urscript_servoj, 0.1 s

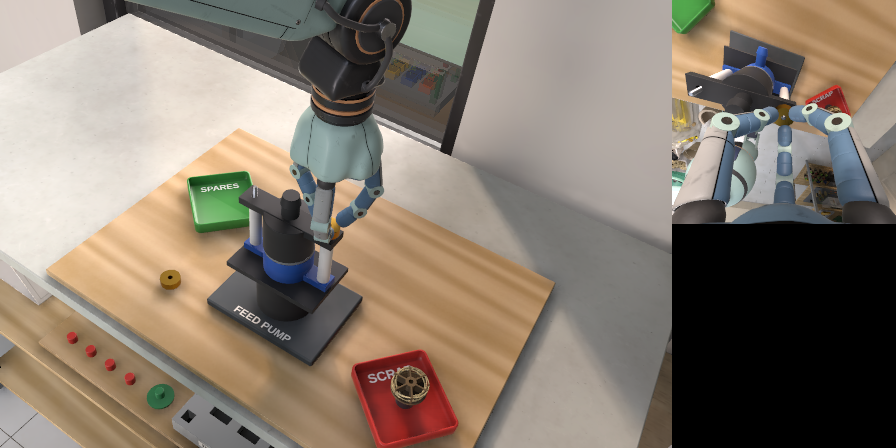R joints 27 16 90 6 64 80, 438 -222 206, 1 0 -100, -34 -94 0, 17, tips 0 -16 145, 14 7 145, -14 9 146. Torso joints 166. Camera -19 -392 689, 67 24 -71, 41 -91 9
servoj([0.4796, 0.2717, 1.5748, 0.1018, 1.1152, 1.4005])
rq_move(225)
set_thumb([0.000, -0.016, 0.145])
set_index([0.014, 0.007, 0.145])
set_middle([-0.014, 0.009, 0.146])
set_torso([0.166])

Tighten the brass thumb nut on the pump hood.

servoj([0.4768, 0.2764, 1.5756, 0.0980, 1.1132, 1.9195])
rq_move(252)
set_thumb([0.000, -0.014, 0.145])
set_index([0.009, 0.005, 0.144])
set_middle([-0.009, 0.005, 0.144])
